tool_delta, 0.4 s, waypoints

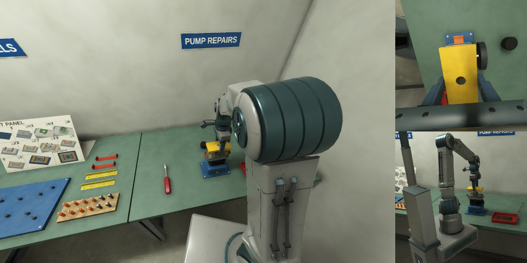R 110 507 442, 1 100 -1, -19 1 98, 58. Base. Head 11 43. Camera 724, 0 68 73, 100 0 0

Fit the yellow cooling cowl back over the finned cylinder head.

R500500510500500500495 B500500500 E499500
